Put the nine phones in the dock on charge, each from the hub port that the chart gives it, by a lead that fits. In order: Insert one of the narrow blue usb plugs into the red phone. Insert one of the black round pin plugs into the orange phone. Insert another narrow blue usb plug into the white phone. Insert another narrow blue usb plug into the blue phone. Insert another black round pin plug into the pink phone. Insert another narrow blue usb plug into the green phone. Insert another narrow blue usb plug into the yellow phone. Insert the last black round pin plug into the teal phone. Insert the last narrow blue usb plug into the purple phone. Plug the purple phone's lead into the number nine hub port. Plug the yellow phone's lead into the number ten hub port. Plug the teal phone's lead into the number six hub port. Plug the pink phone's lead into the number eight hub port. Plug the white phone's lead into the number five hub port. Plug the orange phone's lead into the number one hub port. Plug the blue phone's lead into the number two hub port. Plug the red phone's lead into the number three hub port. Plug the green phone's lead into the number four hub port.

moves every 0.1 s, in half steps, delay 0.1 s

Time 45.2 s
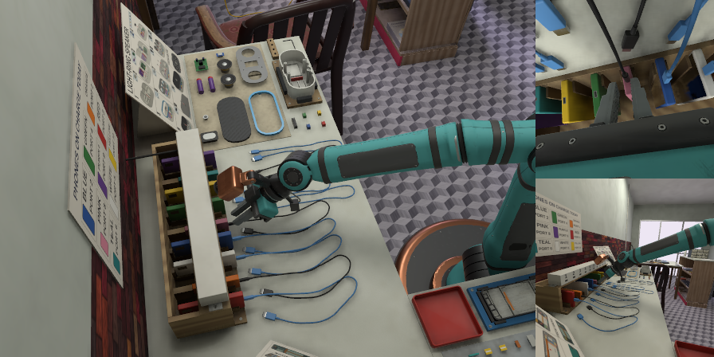C554 R468768415429569484521500402018

R573490573499506509500
R577506573499506513500
R576518569497506514500
R571520563499504513500
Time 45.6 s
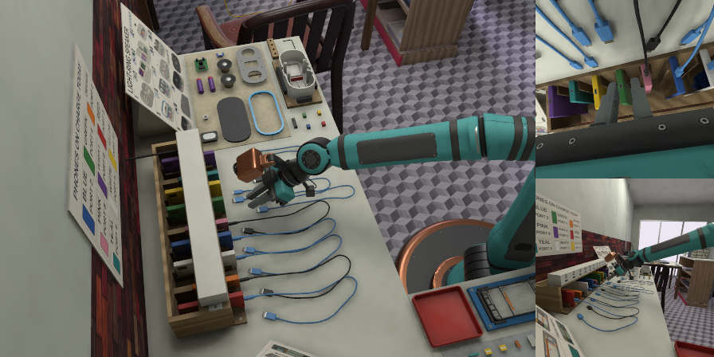C554 R479766426425565486519500402018

R557518547500504511500
R540512532501502508500
R524506517500502504500
hold
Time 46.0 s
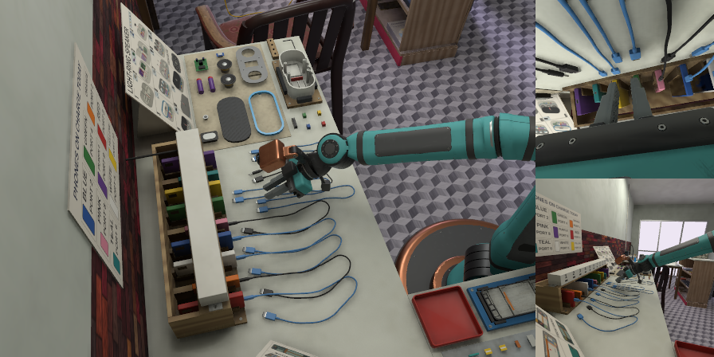C554 R488769435421559487516500401018

R505498502
hold
hold
R497504499
R495512498
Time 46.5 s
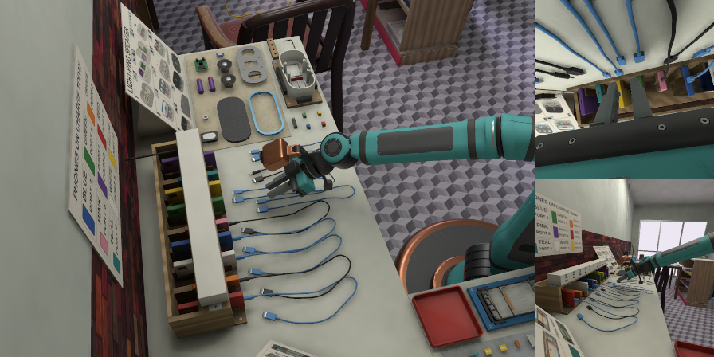C554 R489769436420559487516500401018

R487526499
R482534498
R482538498
R487536499
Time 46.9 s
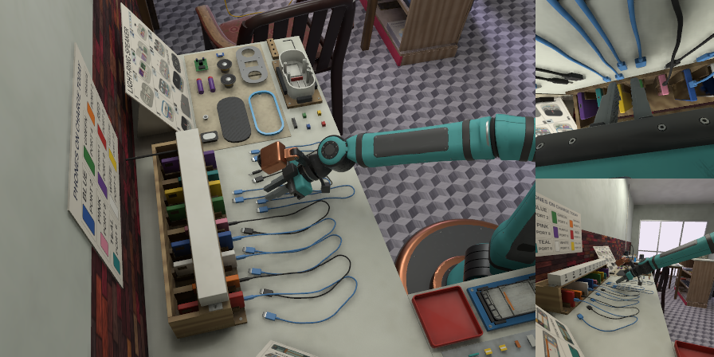C554 R487773436420559487516500401018

R493526498
R499516498
hold
R502502499
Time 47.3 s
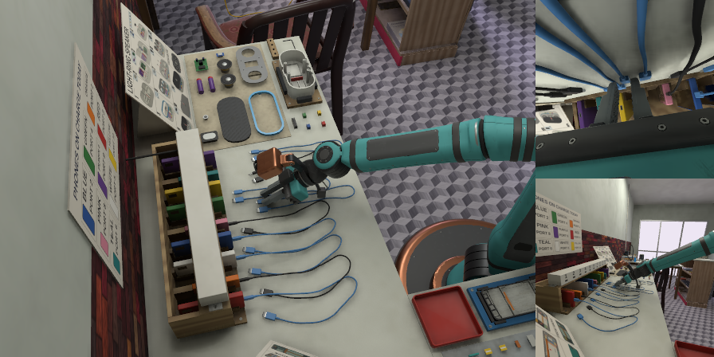C554 R485778436420559487516500401018

hold
hold
R502500499500502500482
hold
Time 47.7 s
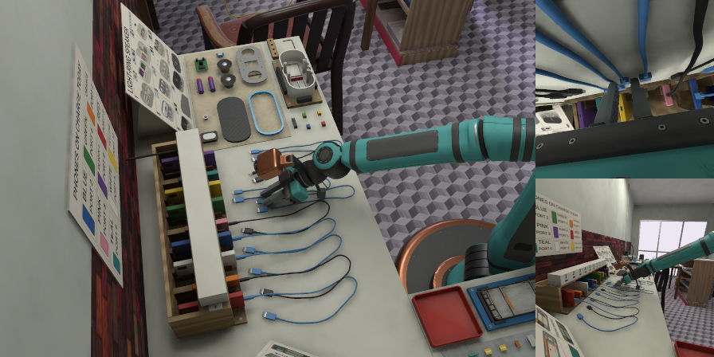C554 R485778436420559487516500401018

hold
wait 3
R501496497497498499500
R501488497495498498500
R496478495483498496500
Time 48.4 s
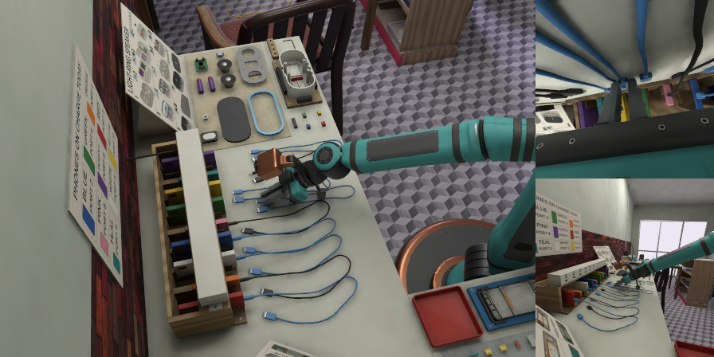C554 R485778436420559488515500401011

R489468494470498494500
R479462491449496490500
R472462487431494488500
R468462484420492486500
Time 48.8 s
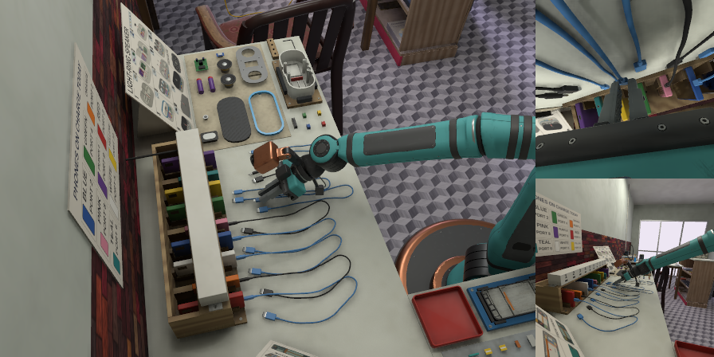C554 R484775435422559478516485402011

R466464483414492484500
R468468482414494482500
R468474484414498477500
R469484486416504472500
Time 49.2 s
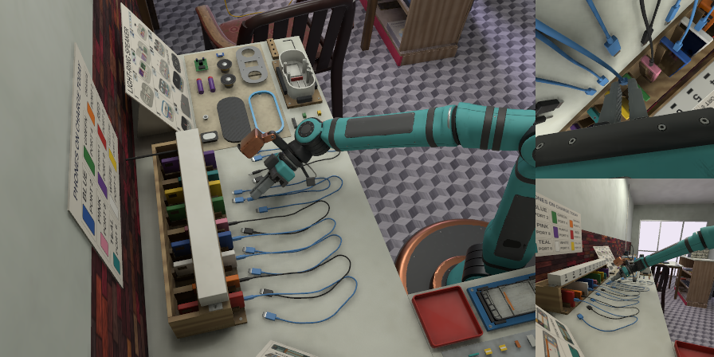C554 R478769432429549450515441420011

R472492487419506467500
R472498487422508464500
R472500489424508463500
R473502491434508468500
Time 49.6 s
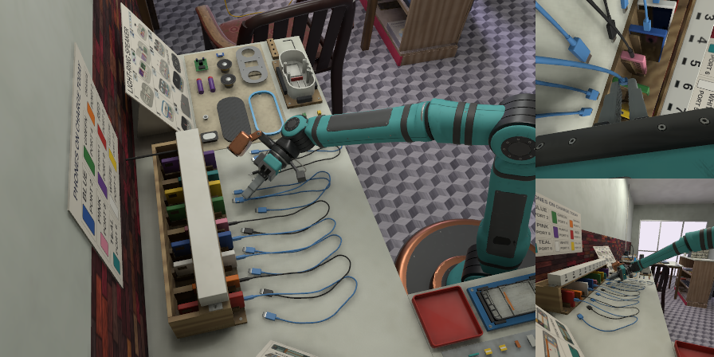C554 R472768430435534432500410456011

R476500492447506473500
R480500493465504481500
R484498493479502489500
hold
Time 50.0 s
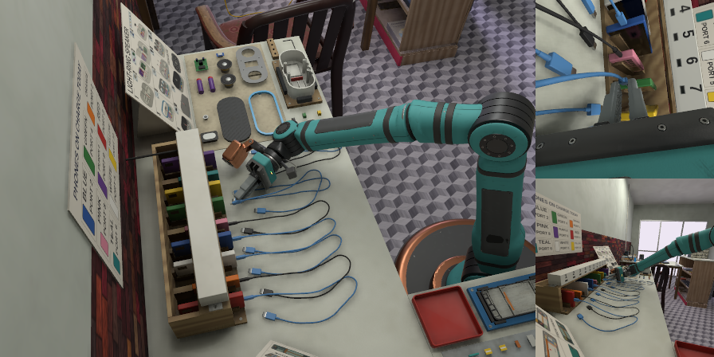C554 R468769429437521426482402488011

hold
R502498499
hold
hold
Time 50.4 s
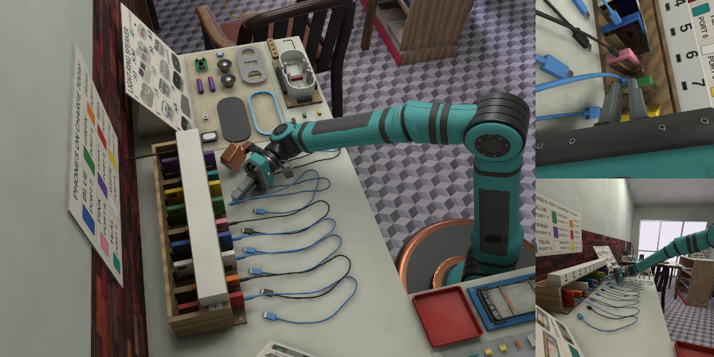C554 R467769429437519425480402492011

hold
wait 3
R502494499
R502494499501502502500
R499492498
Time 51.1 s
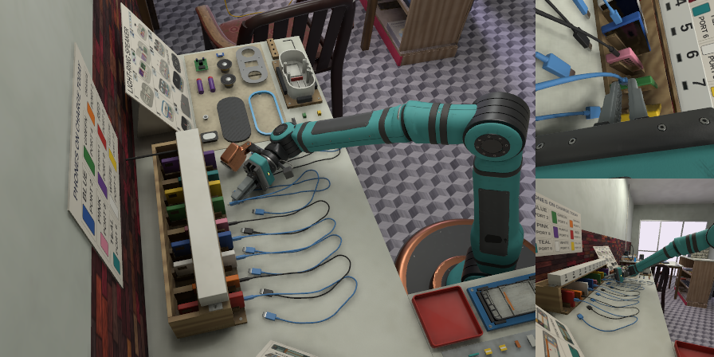C554 R467769429437519425480402492011

R497494499
R495494498
R492496497
R490496497
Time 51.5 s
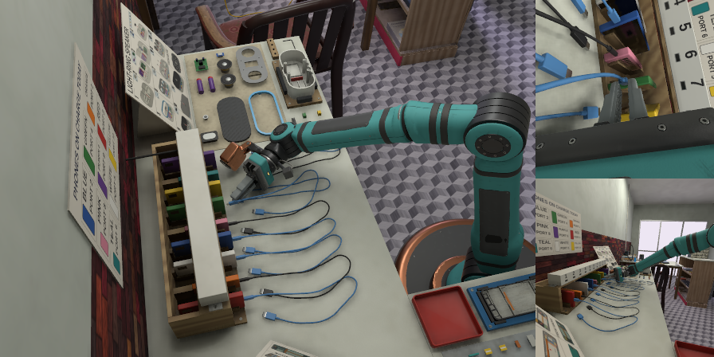C554 R466768429436519426480402492011

R490496495
R488496496499500503500
R490494495
R488494496498502507500
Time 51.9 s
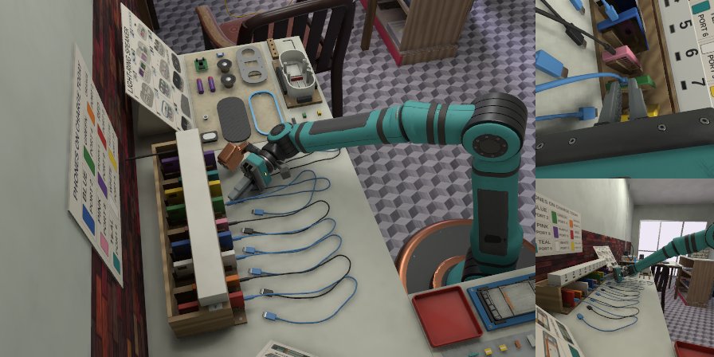C554 R464768428436519425480402492011

R485490495497502510500
R485490495495502515500
R486488497495502515500
R485490495494504513500
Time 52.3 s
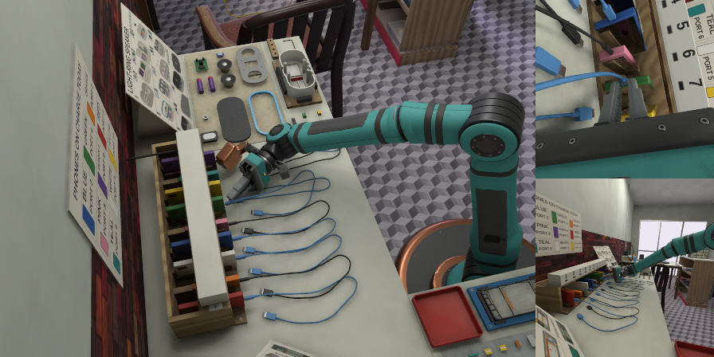C554 R463767428436516424484401493011

hold
hold
hold
hold
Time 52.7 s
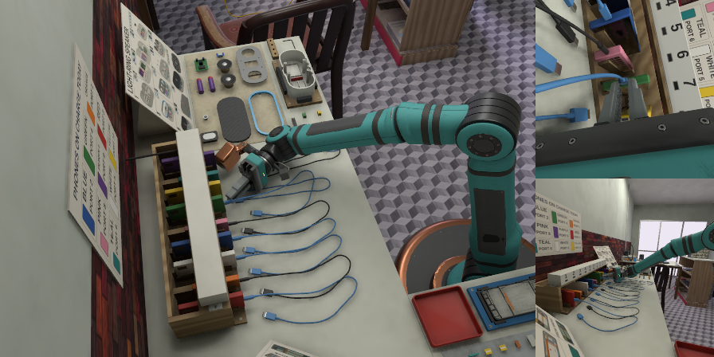C554 R463767428436510424489401495011

hold
hold
hold
hold
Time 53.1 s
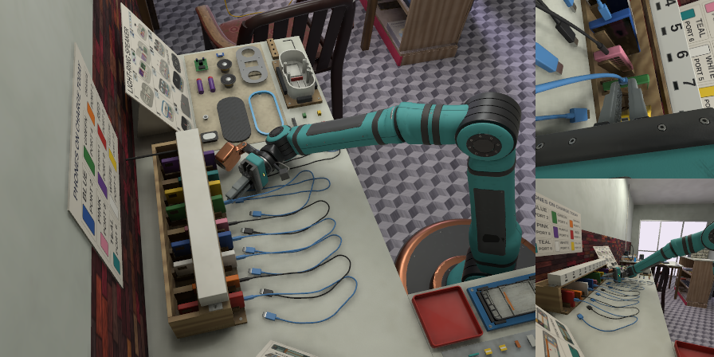C554 R463766428436510424490401496011

R497498497500502500500
R501498497500502500527
R504496499
hold
hold
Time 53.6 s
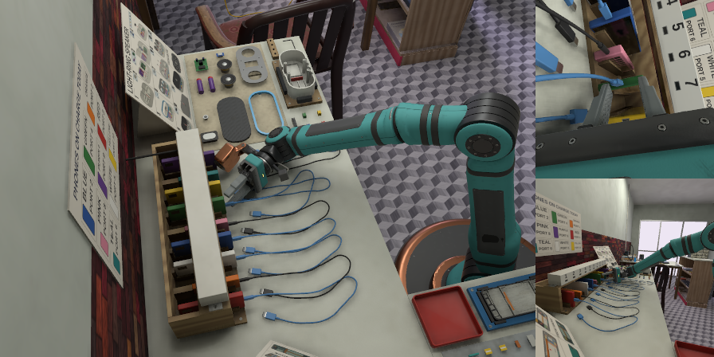C554 R462767428436510424489401496038

hold
R504496505
R504496511503500501500
R509492522512500504500
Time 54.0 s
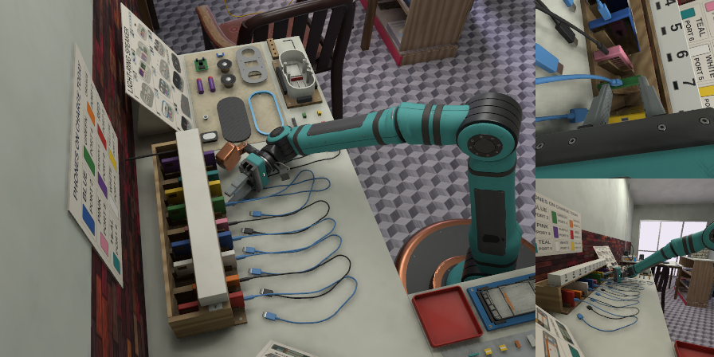C554 R463766428435510425490401496038

R513490529524498508500
R519486533546496514500
R524484534564494521500
R527484530580492525500
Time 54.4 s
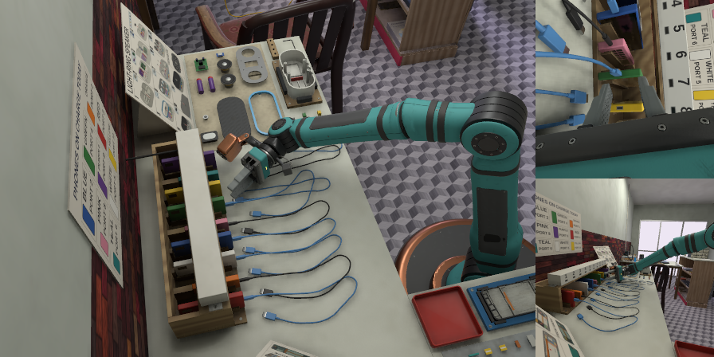C554 R465765433435519426495402479038

R530486527589492526500
R527490526596494527500
R525498527598498527500
R523508526597502525500
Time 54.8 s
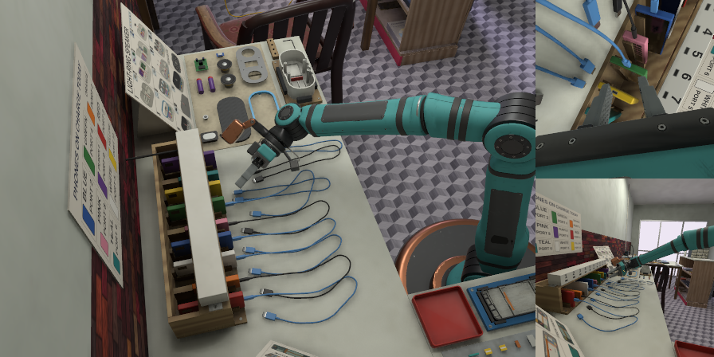C554 R469764438433543439511425435038

R519516527597506523477
R518520523592508522500
R515522522587510520500
R513520517568508517500
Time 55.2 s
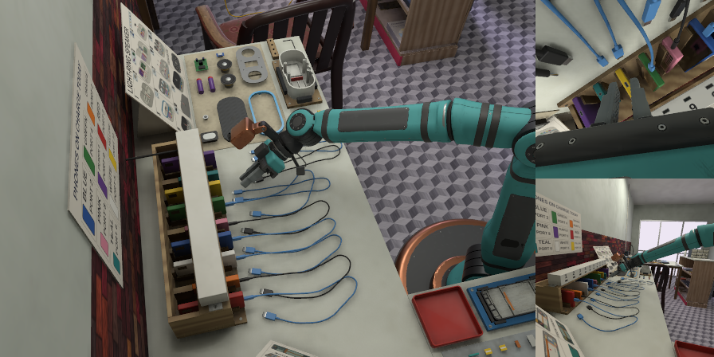C554 R472767442425558469516471406015

R509514512550508513500
R507508506528504506500
hold
hold
